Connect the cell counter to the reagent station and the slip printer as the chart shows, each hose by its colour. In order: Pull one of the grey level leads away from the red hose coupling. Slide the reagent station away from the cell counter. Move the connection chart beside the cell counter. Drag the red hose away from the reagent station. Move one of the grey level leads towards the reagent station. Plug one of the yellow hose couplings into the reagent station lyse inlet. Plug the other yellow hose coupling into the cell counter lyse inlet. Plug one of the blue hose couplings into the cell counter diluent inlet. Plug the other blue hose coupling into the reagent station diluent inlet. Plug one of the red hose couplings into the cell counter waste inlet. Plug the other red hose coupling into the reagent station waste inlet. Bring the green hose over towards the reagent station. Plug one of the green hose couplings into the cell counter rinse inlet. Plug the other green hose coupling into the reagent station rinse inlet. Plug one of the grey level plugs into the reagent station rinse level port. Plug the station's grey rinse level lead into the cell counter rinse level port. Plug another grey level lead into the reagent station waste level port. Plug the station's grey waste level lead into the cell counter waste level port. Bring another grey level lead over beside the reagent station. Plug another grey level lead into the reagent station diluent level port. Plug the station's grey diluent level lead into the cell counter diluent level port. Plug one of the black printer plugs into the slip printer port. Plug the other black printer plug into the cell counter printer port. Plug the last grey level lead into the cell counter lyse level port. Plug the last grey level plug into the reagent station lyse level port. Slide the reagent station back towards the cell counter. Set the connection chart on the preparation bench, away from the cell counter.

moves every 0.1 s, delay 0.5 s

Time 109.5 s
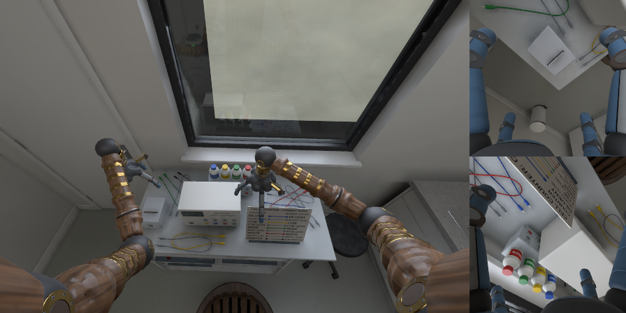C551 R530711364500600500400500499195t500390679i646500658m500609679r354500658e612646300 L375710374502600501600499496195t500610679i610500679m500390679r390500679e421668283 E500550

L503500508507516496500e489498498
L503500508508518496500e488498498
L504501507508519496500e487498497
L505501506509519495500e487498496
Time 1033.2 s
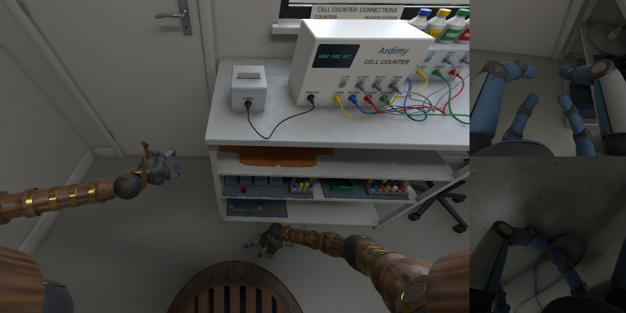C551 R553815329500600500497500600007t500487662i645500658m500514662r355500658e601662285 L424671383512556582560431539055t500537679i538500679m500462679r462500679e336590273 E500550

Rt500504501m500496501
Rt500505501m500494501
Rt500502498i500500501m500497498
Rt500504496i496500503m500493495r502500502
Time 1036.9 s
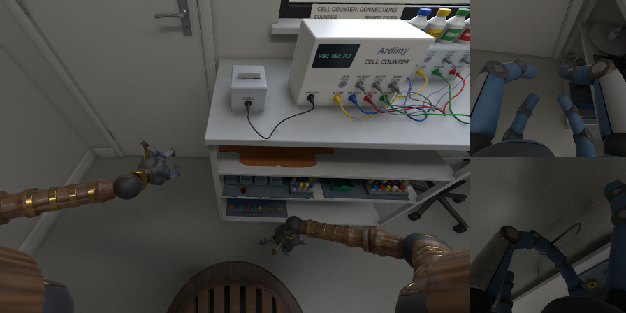C551 R569778324500600501500499600000t500493664i616500677m500510664r384500677e636641280 L424671383512556582560431539055t500537679i538500679m500462679r462500679e336590273 E500550

R515471496
R515471496
R514472496
R512476497
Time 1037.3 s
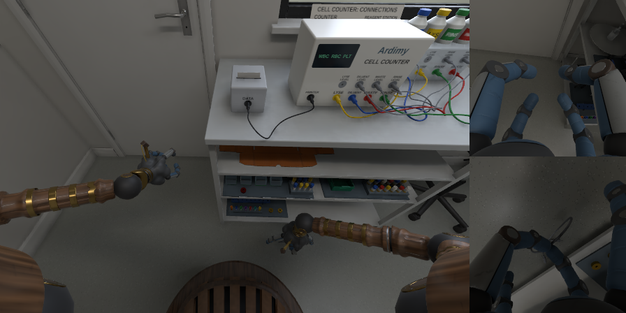C551 R576765322500600500501500600000t500493664i616500677m500510664r384500677e646631277 L424671383512556582560431539055t500537679i538500679m500462679r462500679e336590273 E500550

R509482497499501500500
R505491498
hold
hold
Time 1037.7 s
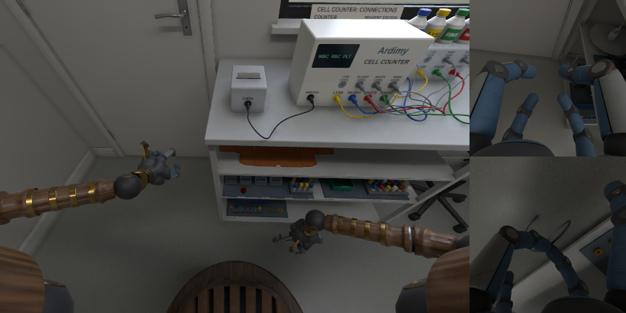C551 R582754321500600501502499600000t500493664i616500677m500510664r384500677e652624274 L423671383512556582560431539055t500537679i538500679m500462679r462500679e336590273 E500550

hold
hold
hold
hold
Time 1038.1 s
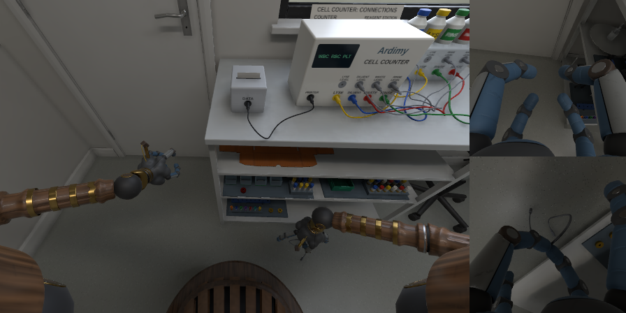C551 R585748320500600500502500600000t500493664i616500677m500510664r384500677e656618272 L423671383511556582560431539055t500537679i538500679m500462679r462500679e336590273 E500550

hold
hold
hold
hold
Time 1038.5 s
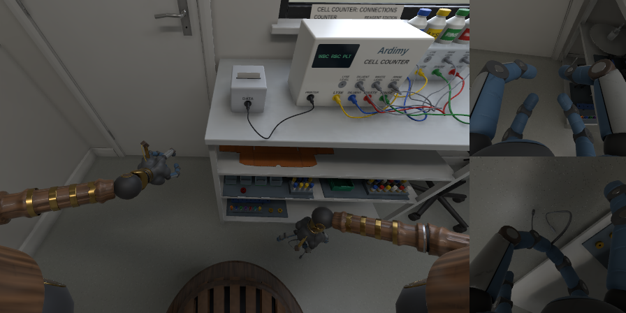C551 R585748320500600500502500600000t500493664i616500677m500510664r384500677e656618272 L423671383511556582560431539055t500537679i538500679m500462679r462500679e336590273 E500550

R500499500
R500497500 L500497499
R500493500e500493502 L500493499e500494501
R500490500e500489502 L500489500e501490501
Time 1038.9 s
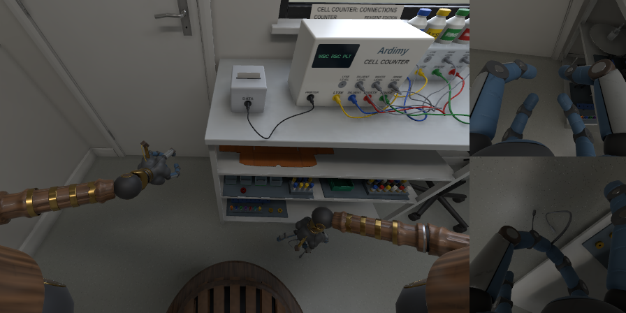C551 R585748320500600500502500600000t500493664i616500677m500510664r384500677e656618272 L423671383511556582560431539055t500537679i538500679m500462679r462500679e336590273 E500550

R500487499e499486501 L500487500e501487501
R500485499e500485500 L500485499e501485501
R500481500e500482500 L500481499e500482501
R500478500e500480501 L500478499e500479501
R500475500e501477501 L500475500e500476502
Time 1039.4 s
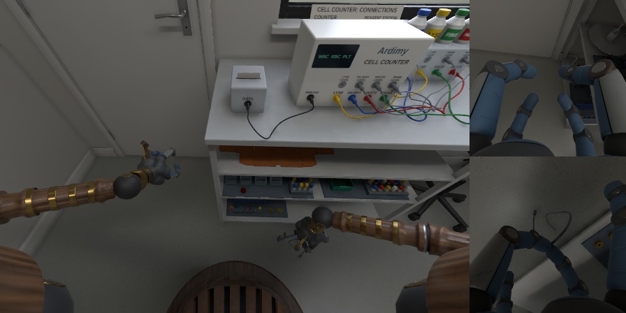C551 R585747320500600500502500600000t500493664i616500677m500510664r384500677e656617273 L423670383511556582560431539055t500537679i538500679m500462679r462500679e336589273 E500550

R500475500e501477500 L500474500e500476502
R500475499e501477500 L500475499e500476502
R500478499e500478501 L500478499e500478501
R500479500e500478501 L500478499e500479501
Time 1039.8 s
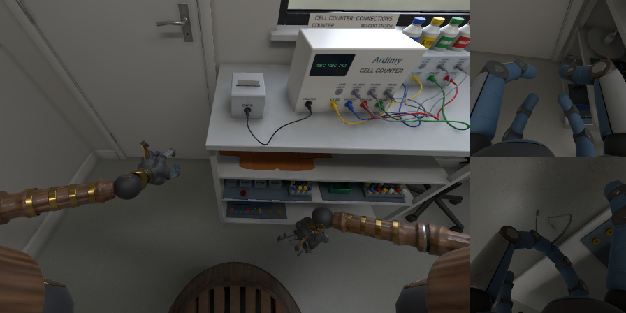C551 R585747320500600500502500600000t500493664i616500677m500510664r384500677e656616272 L423671383511556582560431539055t500537679i538500679m500462679r462500679e336588273 E500550

R500479500e500479501 L500478499e500479501
R500478500e500479500 L500479499e500479501
R500478500e500479500 L500479500e501479501
R500478500e500478501 L500478500e501479501
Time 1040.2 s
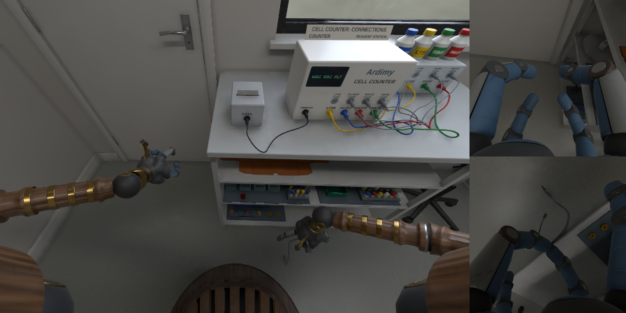C551 R585746319500600500502500600000t500493664i616500677m500510664r384500677e657616272 L423669383511556582560431539055t500537679i538500679m500462679r462500679e336587273 E500550

R500478499e500478501 L500477499e500478501
R500479499e500479501 L500479499e500479501
R500479499e500479501 L500478499e500479501
R500479500e500479501 L500479499e500480501
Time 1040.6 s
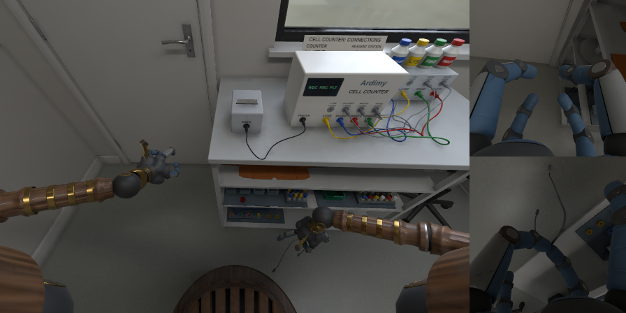C551 R585746320500600500502500600000t500493664i616500677m500510664r384500677e657616272 L424669383512556582560431539055t500537679i538500679m500462679r462500679e336587273 E500550

R500479500e500480501 L500479499e501480501
R500480500e500480500 L500480499e501481501
R500479499e500479500 L500478500e500479501
R500478499e500479501 L500478500e501479501
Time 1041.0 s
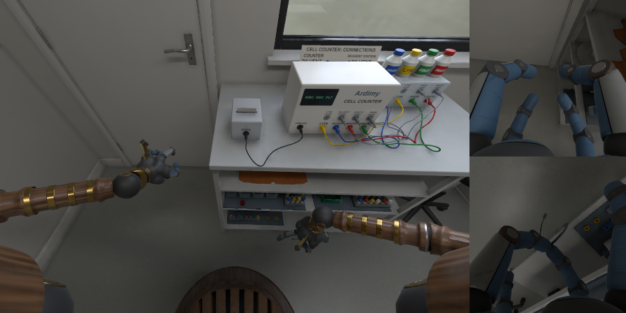C551 R585746320500600500503500600000t500493664i616500677m500510664r384500677e657616272 L423669383511556582560431539055t500537679i538500679m500462679r462500679e336587273 E500550

R500478499e500478501 L500478499e500478502
R500479500e500479501 L500479499e500479501
R500478500e500479501 L500477499e500479501
R500478500e500479501 L500478499e500479501
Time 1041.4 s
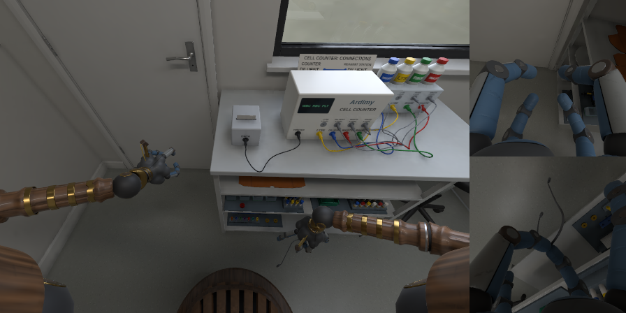C551 R585746320500600500502500600000t500493664i616500677m500510664r384500677e657616272 L424669383511556582560431539055t500537679i538500679m500462679r462500679e336587273 E500550

R500478499e500478500 L500478499e500478502
R500478499e500478500 L500478499e501478502
R500477499e500478501 L500477499e500478501
R500479500e500479501 L500479499e501480501
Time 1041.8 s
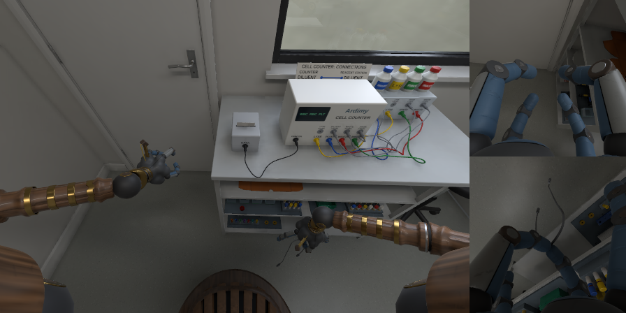C551 R585746320500600500502500600000t500493664i616500677m500510664r384500677e657616272 L423669383512556582560431539055t500537679i538500679m500462679r462500679e336587273 E500550

R500480500e500479501 L500479499e501480501
R500478499e500478501 L500477499e500479502
R500477499e500478501 L500477499e500479502
R500479499e500479501 L500479499e501480502
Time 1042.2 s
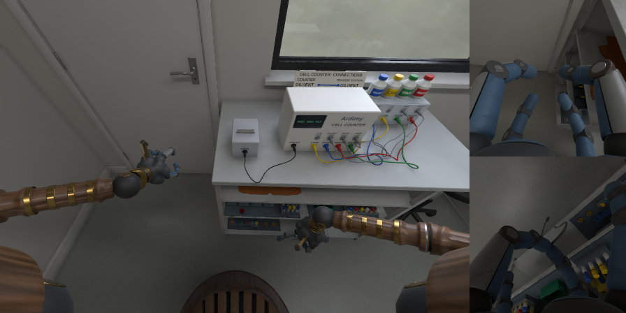C551 R585746319500600500502500600000t500493664i616500677m500510664r384500677e657616272 L423669383511556582560431539055t500537679i538500679m500462679r462500679e336587273 E500550

R500479500e500480501 L500479499e501480502
R500480500e500481501 L500480499e501481502
R500481499e500481501 L500481499e501482502
R500481499e499481501 L500481499e501482501
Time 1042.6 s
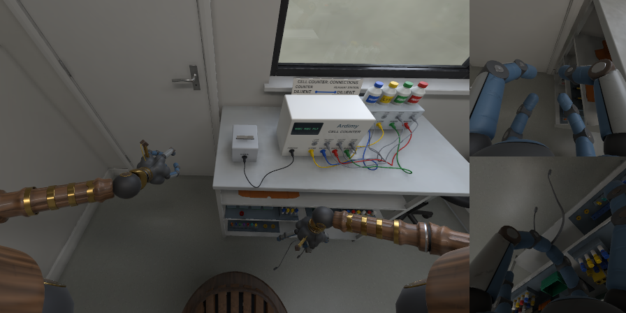C551 R585746319500600500502500600000t500493664i616500677m500510664r384500677e657616272 L423669383511556582560431539055t500537679i538500679m500462679r462500679e336587273 E500550

R500479499e500479501 L500478499e501480501
R500479499e500479501 L500478499e501479502
R500480499e499480501 L500480499e501481502
R500482500e498481501 L500483499e501483501
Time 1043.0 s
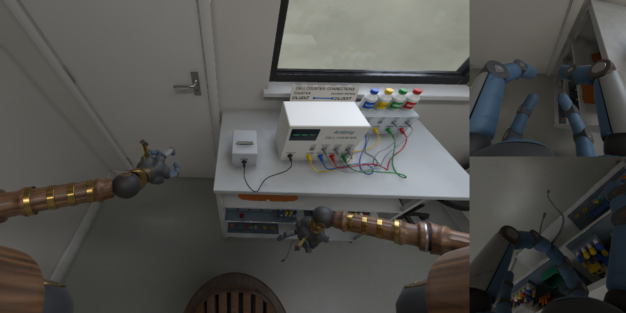C551 R585746320500600500502500600000t500493664i616500677m500510664r384500677e657617272 L423669383511556582560431539055t500537679i538500679m500462679r462500679e336588273 E500550

R500485500e498484501 L500485499e501486501
R500489499e499488501 L500488499e501489501
R500492499e500492501 L500492499
R500495499e500496501 L500495500
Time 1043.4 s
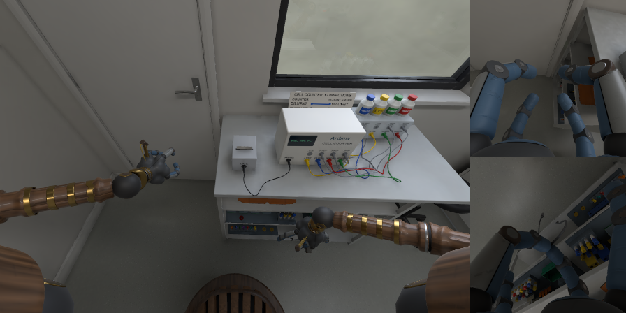C551 R585746319500600500502500600000t500493664i616500677m500510664r384500677e657617272 L423669383511556582560431539055t500537679i538500679m500462679r462500679e336588272 E500550

Re500498501
L501498499
hold
hold
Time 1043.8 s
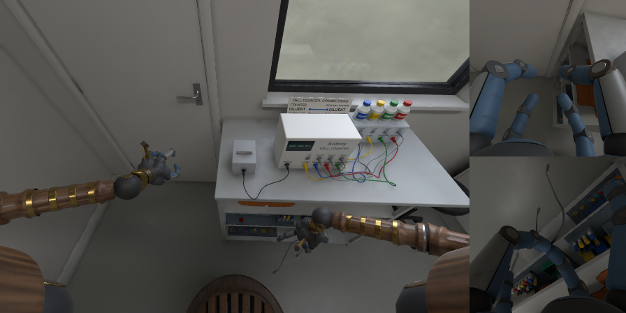C551 R585748319500600500502500600000t500493664i616500677m500510664r384500677e656618272 L423671383511556582560431539055t500537679i538500679m500462679r462500679e336590272 E500550

L500498499
hold
hold
R500496500 L500496499
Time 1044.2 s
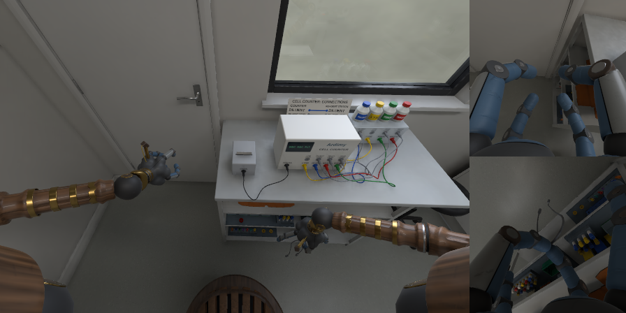C551 R585748319500600500502500600000t500493664i616500677m500510664r384500677e656618272 L423671383511556582560431539055t500537679i538500679m500462679r462500679e336590272 E500550

R500490500e500491501 L500490499e500491502
R500482499e500483501 L500482499e501483502
R500476499e501477500 L500476499e500477502
R500474499e501476500 L500474498e500475502
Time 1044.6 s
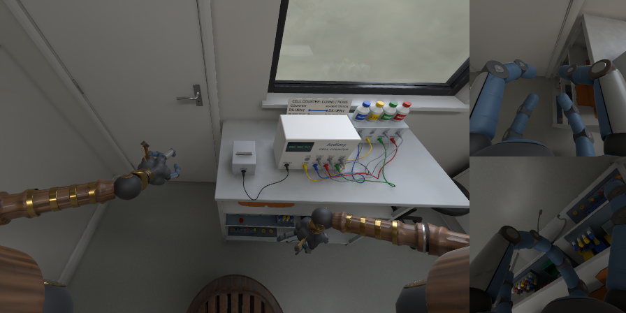C551 R585748319500600500502500600000t500493664i616500677m500510664r384500677e656618272 L423671383511556582560431539055t500537679i538500679m500462679r462500679e336590272 E500550

R500474499e501476501 L500473499e500474502
R500477499e500478501 L500477499e500478502
R500479500e500479501 L500480499e501480502
R500478500e500479501 L500479499e501479502
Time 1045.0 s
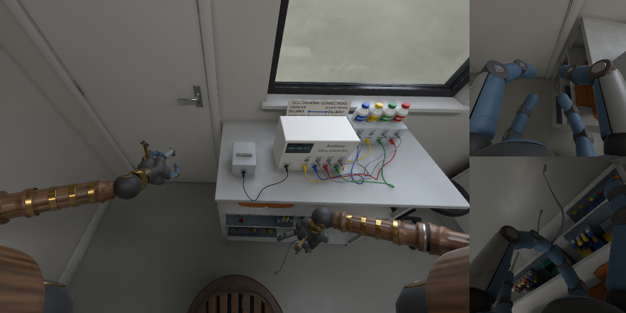C551 R585747319500600500502500600000t500493664i616500677m500510664r384500677e657616272 L424670383511556582560431539055t500537679i538500679m500462679r462500679e336588272 E500550

R500479499e500479501 L500478499e500479502
R500482499e499481501 L500481499e501482501
R500488499e498486502 L500488499e501488500
Re498494502
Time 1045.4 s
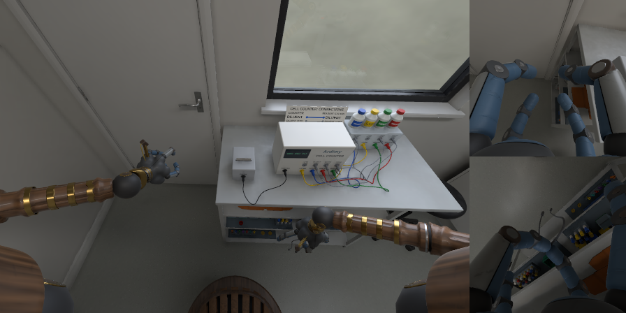C551 R585746319500600500502500600000t500493664i616500677m500510664r384500677e657616272 L424669383511556582560431539055t500537679i538500679m500462679r462500679e336587272 E500550

hold
hold
L500498499
hold
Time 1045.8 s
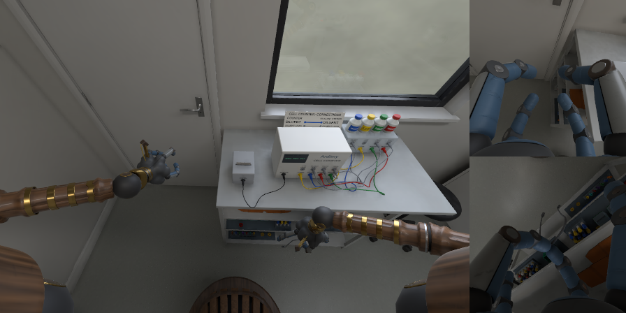C551 R585747319500600500502500600000t500493664i616500677m500510664r384500677e656617272 L424670383511556582560431539055t500537679i538500679m500462679r462500679e336589272 E500550

hold
hold
hold
hold
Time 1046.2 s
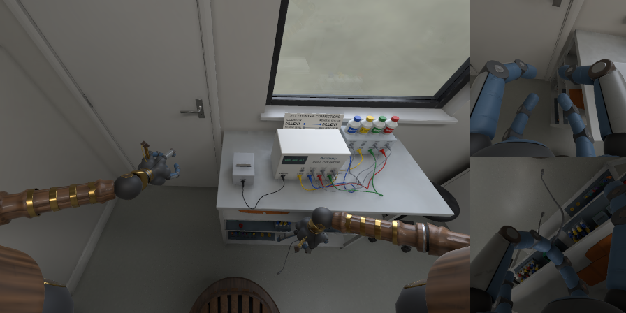C551 R585748319500600500502500600000t500493664i616500677m500510664r384500677e656618272 L424671383511556582560431539055t500537679i538500679m500462679r462500679e336590272 E500550

hold
hold
hold
hold
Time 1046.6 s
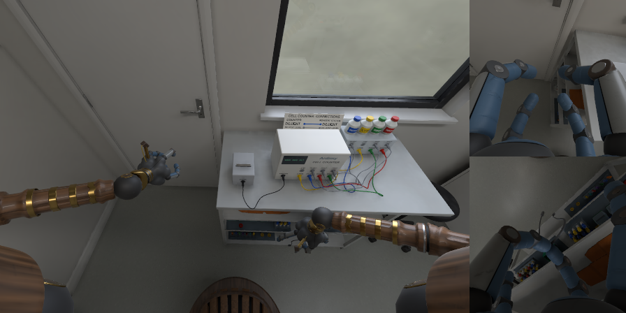C551 R585748319500600500502500600000t500493664i616500677m500510664r384500677e656618272 L423671383511556582560431539055t500537679i538500679m500462679r462500679e336590272 E500550

hold
R504486499501500501500 Lt500503500i503500500m500497500r497500500
R507472500 Lt500509500i509500500m500491500r492500500
R511461500500500501500 Lt500512500i512500500m500488500r489500500
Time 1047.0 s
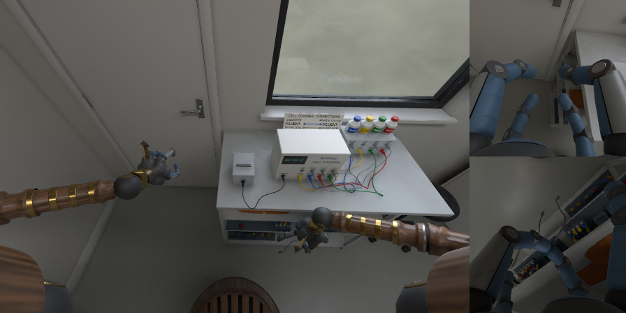C551 R585748319500600500502500600000t500493664i616500677m500510664r384500677e656618272 L423671383511556582560431539055t500537679i538500679m500462679r462500679e336590272 E500550

R511457500e516465498 L502498498499499499500
R512454500500500502500e515462497 L509494497496496497500
R512454500e515462493 L516491496492492494500
R512454500e513463493 L521489496490491492500
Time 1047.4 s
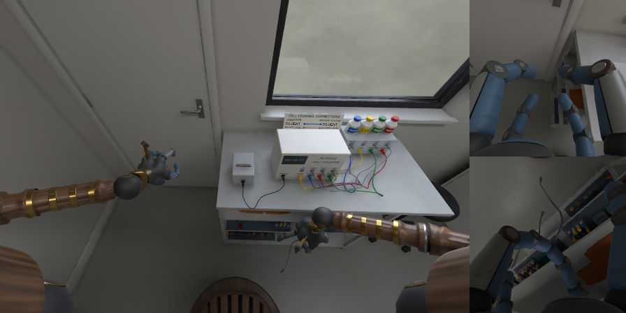C551 R586744319499600500502500600000t500493664i616500677m500510664r384500677e659614270 L423671383511556582560431539058t500539679i539500679m500461679r461500679e336590272 E500550

R512454500500500501500e511462493 L522488496489490492500
R512454500499500502500e510461492 L521488495489490492500
R511454501499500502500e508460493 L521488495490491492500
R511454501500500502500e507458491 L520488495490491492500
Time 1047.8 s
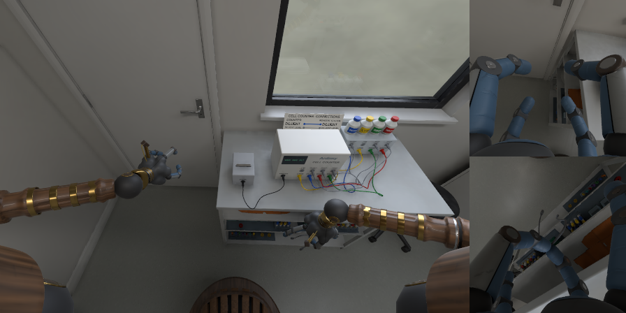C551 R591725320497600501503499600000t500493664i616500677m500510664r384500677e666598267 L426670382510559580556430545079t500550679i549500679m500451679r451500679e337589277 E500550

R510453502 L520489495490490493500
R510454502500500502500 L520490495489490493500
R510454502 L520490496489491492500
R510454503500500502500 L521490496490491492500
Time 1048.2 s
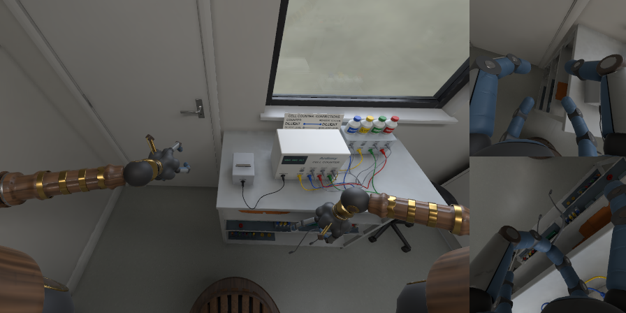C551 R596705320495600500503500600000t500493664i616500677m500510664r384500677e670581263 L435665380507570571539433563080t500550679i550500679m500450679r451500679e341586287 E500550

R509454503500500503500e498461488 L521491495490490492500
R510454504e498462486 L521492495490490492500
R509454504500500502500e496467486 L521492495490491492500
R508454504500500503500e495470485 L520493495490491492500
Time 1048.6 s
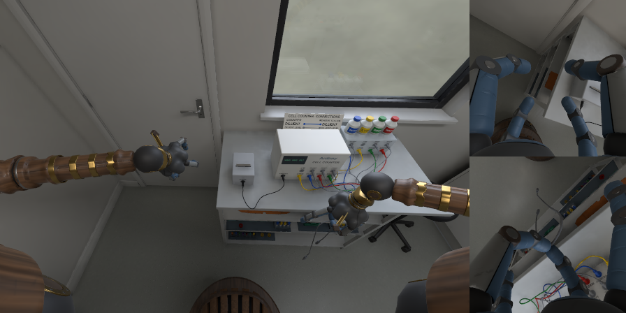C551 R600685321493600501502499600000t500493664i616500677m500510664r384500677e672563257 L444661378507580560521441578080t500550679i550500679m500450679r451500679e346586297 E500550

R508453505 L520494495490491492500
R508453507500500502500 L521495495489491492500
R507454509500500503500 L521495495489490492500
R506455511e494481495 L522496495490490492500
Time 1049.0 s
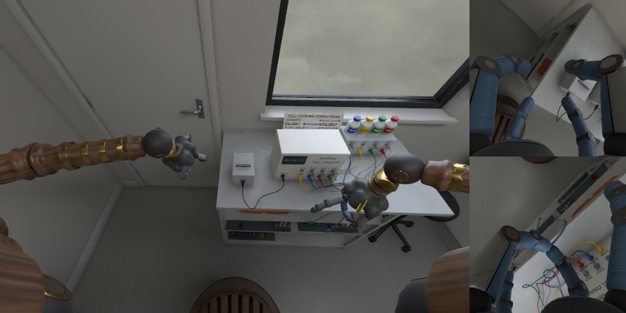C551 R604665323490599501502499600000t500493664i616500677m500510664r384500677e671547249 L454658376509587548502452588080t500550679i550500679m500450679r451500679e351589305 E500550

R504455514500500502500e494481500 L521497495490491492500
R501456518500500502500e496488506 L520498495490491492500
R499458522500500502500e502506511 L521498495490491492500
R496461526500500502500e503509519 L521499495490490492500
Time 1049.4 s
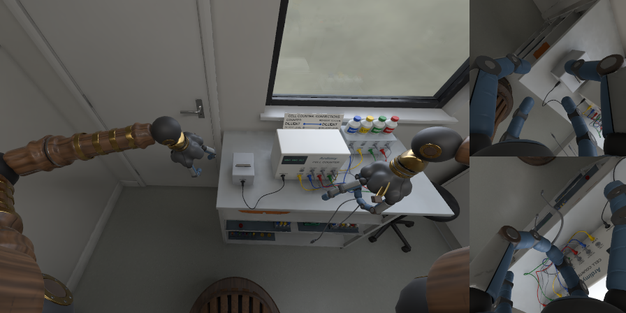C551 R608644326487599501502499600000t500493664i616500677m500510664r384500677e669535242 L463656374514593535484467593080t500550679i550500679m500450679r451500679e357592311 E500550

R494465530500500502500e499499528 L521499495490490491500
R490470535e497497536 L521500495490491491500
R486474537500500501500e499512543 L520500494490491492500
R484477537500500502500e498513543 L520501494490491492500
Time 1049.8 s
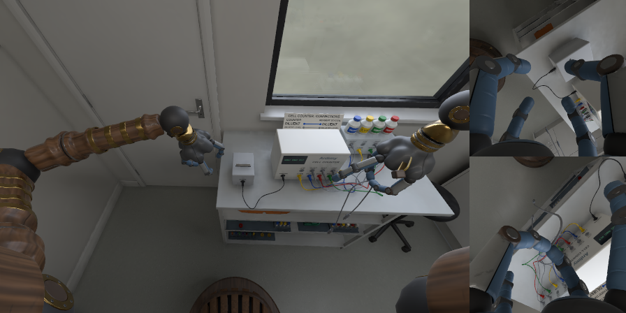C551 R609625333484599501502499600000t500493664i616500677m500510664r384500677e667531243 L473655372521595523467485593080t500550679i550500679m500450679r451500679e363597316 E500550

R485480536 L521500495490491492500
R487482531 L520500494490491492500
R489485525501500501500 L519500493491491492500
R491488518 L515499495493492493500
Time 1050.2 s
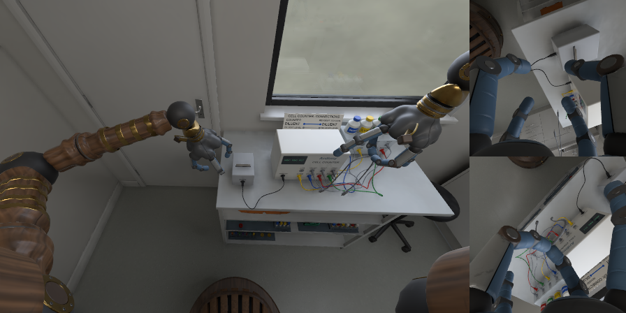C551 R606611347482598501502500600000t500493664i616500677m500510664r384500677e667532256 L483655370531594512453504588080t500550679i550500679m500450679r451500679e368604318 E500550

R493491513 L512499495494494495500
R496495507e495496512 L506499497497497497500
hold
L499500499
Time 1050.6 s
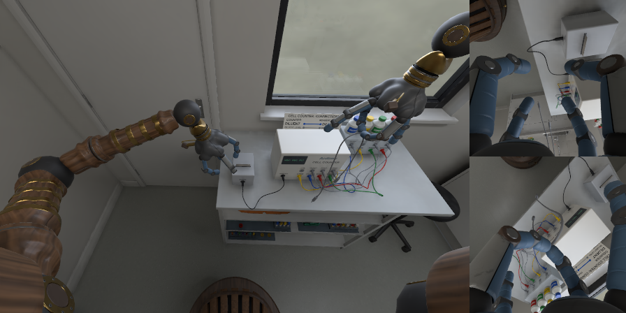C551 R600603361480598500502500600000t500493664i616500677m500510664r384500677e664532270 L493655367541591502443524578080t500550679i550500679m500450679r451500679e373611318 E500550

R498499498
hold
hold
R498498498 L497499499
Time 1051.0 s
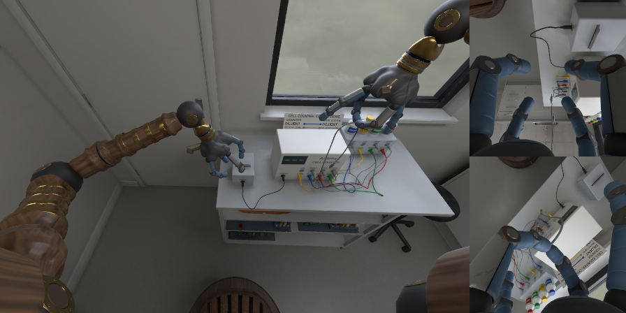C551 R598600367479598501502500600000t500493664i616500677m500510664r384500677e662531274 L498655366546589499439533572080t500550679i550500679m500450679r451500679e375614318 E500550

hold
hold
R498499498
hold
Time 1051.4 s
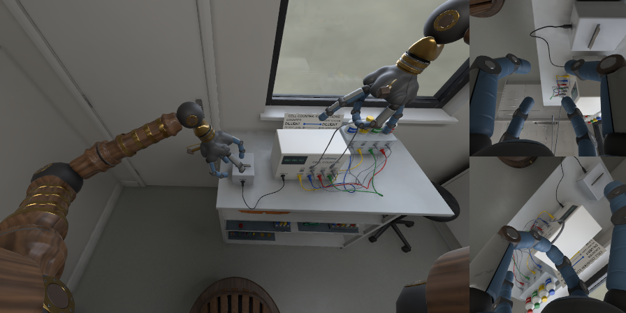C551 R598600367479598501502500600000t500493664i616500677m500510664r384500677e662531274 L498655366546589499439533572080t500550679i550500679m500450679r451500679e375614318 E500550

hold
hold
L498499499 B500498500
B500493500
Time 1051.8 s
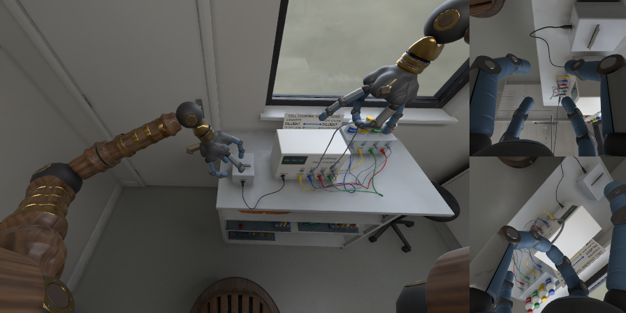C551 R598600367479598501502500600000t500493664i616500677m500510664r384500677e662531274 L498655366546589499439533572080t500550679i550500679m500450679r451500679e375614317 E500550

B499485500
B498476500
B498468500
B498461500
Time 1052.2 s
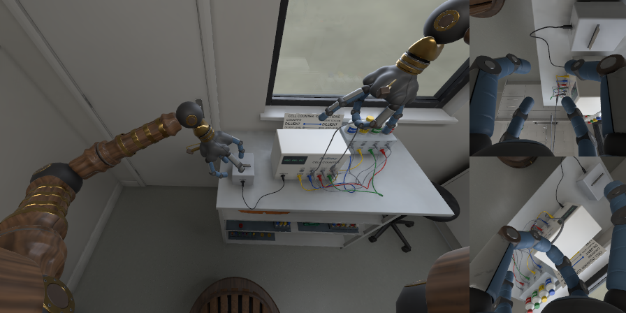C551 R597600367479598501502500600000t500493664i616500677m500510664r384500677e662531274 L498655366546589499439533572080t500550679i550500679m500450679r451500679e375614317 E500550

B498455500
B498451500
B497447500
B497444500
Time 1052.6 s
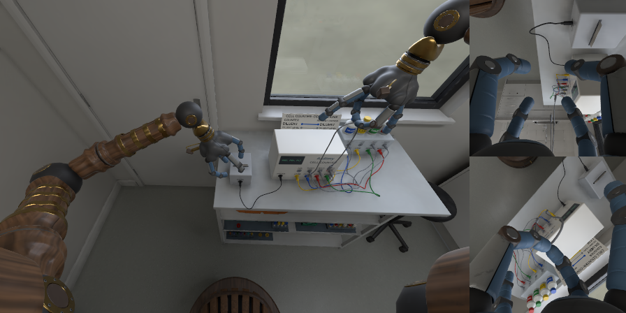C551 R598600367479598501502500600000t500493664i616500677m500510664r384500677e666531273 L498655366547588499439533572080t500550679i550500679m500450679r451500679e379614317 E500550

B497442500
B497442499
B497442499
B497443500
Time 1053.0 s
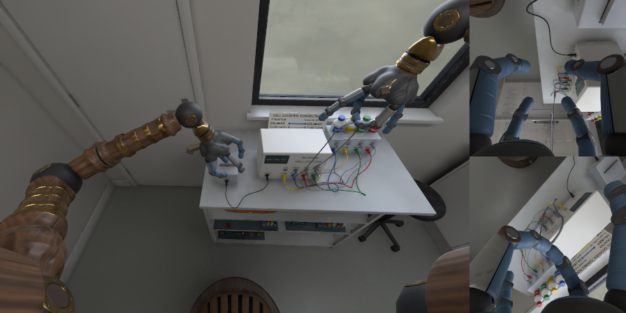C551 R598600367479598501502500600000t500493664i616500677m500510664r384500677e665531273 L497655366547589499439533572080t500550679i550500679m500450679r451500679e378614317 E500550

B497446500
B497450500
B497455500
B498461500
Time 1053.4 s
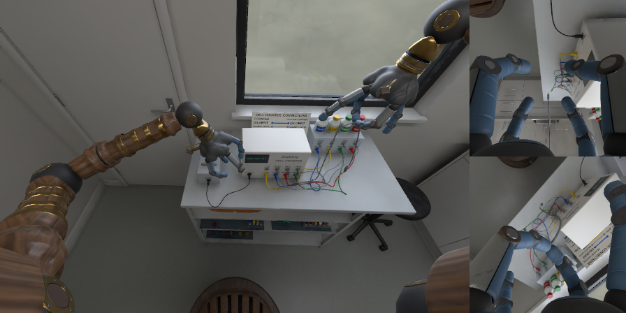C551 R597600367479598501502500600000t500493664i616500677m500510664r384500677e665531273 L497655366546589499439533572080t500550679i550500679m500450679r451500679e378614317 E500550

B499468500
B499476500
B499483500
B499491500
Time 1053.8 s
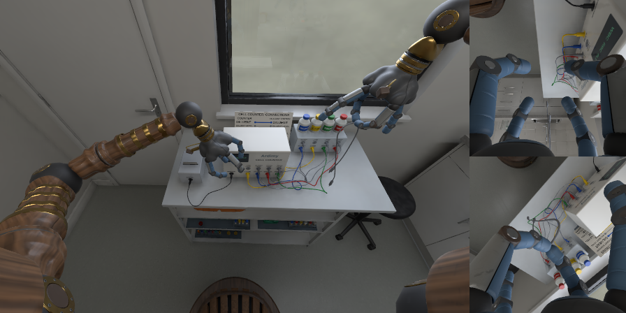C551 R597600367479598501502500600000t500493664i616500677m500510664r384500677e664531274 L497655366546589499439532572080t500550679i550500679m500450679r451500679e376614317 E500550

hold
hold
hold
hold
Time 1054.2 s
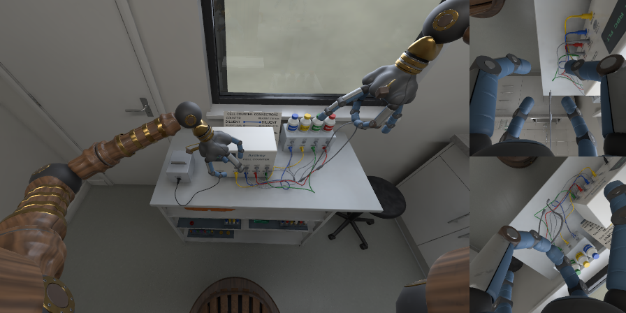C551 R596600367479598501502499600000t500493664i616500677m500510664r384500677e661531274 L496655366546589499439532572080t500550679i550500679m500450679r451500679e373614317 E500550

hold
hold
hold
hold
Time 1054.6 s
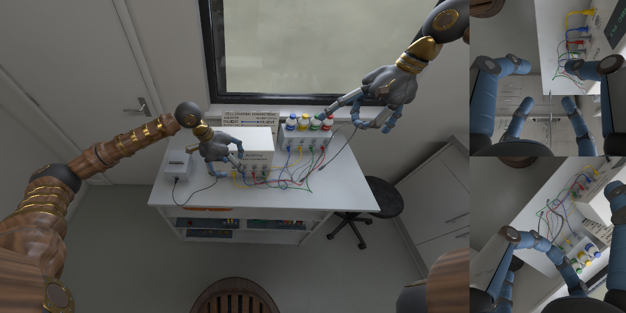C551 R597600367479598501502499600000t500493664i616500677m500510664r384500677e662531274 L497655366547589499439533572080t500550679i550500679m500450679r451500679e375614317 E500550

hold
hold
hold
hold
